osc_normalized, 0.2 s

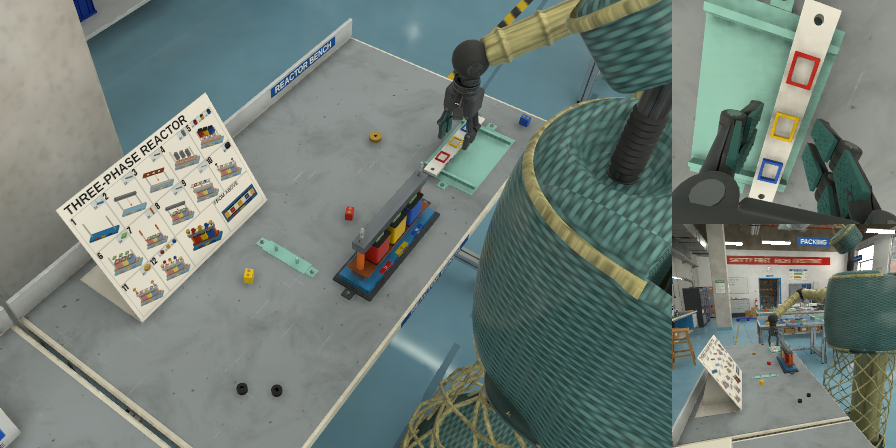R 541 -416 53, 0 0 -100, 99 12 0, 56. Base. Camera -100 744 1253, 43 -47 -77, -74 -68 0

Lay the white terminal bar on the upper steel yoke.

[0.003, 0.001, -0.088, 0.000, 0.000, 0.000, 0.00, 0.000, 0.000, 0.000]
